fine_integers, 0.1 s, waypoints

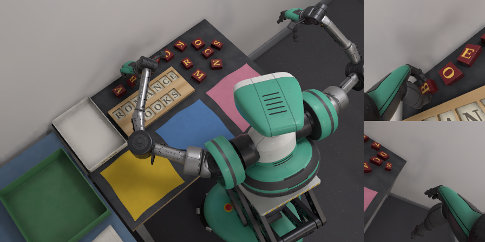R 496 -348 179, 0 0 -100, 100 0 0, 96, tips 15 -12 123, 21 106 124, 4 106 125, -13 107 122, -28 104 102. L 683 322 47, -6 19 -98, -95 -31 0, 29, tips 15 -24 124, 24 -68 125, 7 -69 125, -10 -41 57, -22 -42 51. Base. Camera -265 517 1520, 40 -18 -90, -47 -88 -4
49578,-34824,17921,-22205,-22210,15,9600,1493,-1202,12307,2112,10563,12425,394,10632,12533,-1255,10667,12163,-2816,10435,10224,68299,32165,4681,-24353,17776,2509,2903,1527,-2447,12408,2371,-6836,12526,655,-6865,12492,-959,-4123,5710,-2171,-4165,5138,0,0,0

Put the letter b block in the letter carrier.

49510,-34825,17934,-22210,-22212,11,9600,1492,-1200,12307,2112,10562,12425,393,10631,12533,-1256,10666,12164,-2816,10434,10224,67167,32501,7678,-24392,17755,2511,1499,1609,-4071,12013,2265,-5954,12324,620,-6099,12226,-1013,-4179,5656,-2112,-4088,5185,33,-32,-2
